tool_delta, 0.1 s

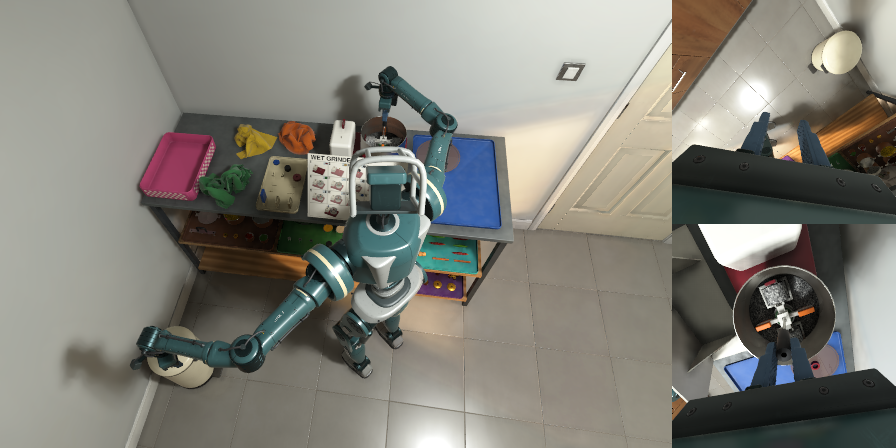R 162 1288 1337, 1 100 -1, 25 1 97, 19. L -587 1379 338, 0 100 -1, -43 1 90, 40. Base. Camera 1578, -4 85 52, 100 4 0

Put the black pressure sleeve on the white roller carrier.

R500500512500500500481 L500500500 B500500500
